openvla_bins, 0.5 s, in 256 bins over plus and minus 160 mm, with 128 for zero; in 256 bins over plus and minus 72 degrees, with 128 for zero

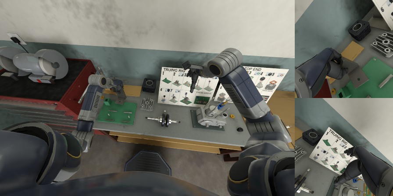R 238 -86 544, 0 57 82, 11 -82 57, 96, tips 15 -12 123, 21 106 124, 4 106 125, -13 107 122, -28 104 102. L -204 -50 741, -1 58 81, -37 75 -54, 7, tips 16 -34 123, 20 -56 126, 4 -55 125, -13 -54 121, -28 -54 109. Base. Camera 728, 0 -57 -82

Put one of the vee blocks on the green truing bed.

128 128 128 128 128 128 255 128 128 128 128 128 128 128 128 128 128 128 128 128 128 128 127 130 126 128 130 131 0 127 128 128 128 128 128 128 128 128 128 127 129 128 128 128 128 128 128
